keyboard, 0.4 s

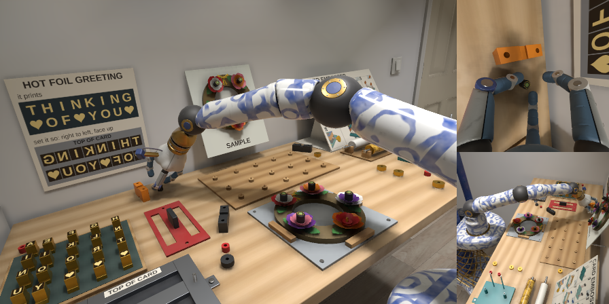R -242 309 704, -57 75 33, 10 -34 94, 37, tips 0 -26 146, 24 13 146, -22 13 146. Base. Camera 344, -3 32 95, 100 9 0

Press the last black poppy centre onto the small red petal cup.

> f8 x13 thumb 0 3 -1 index -4 -2 -1 middle 3 -2 -1
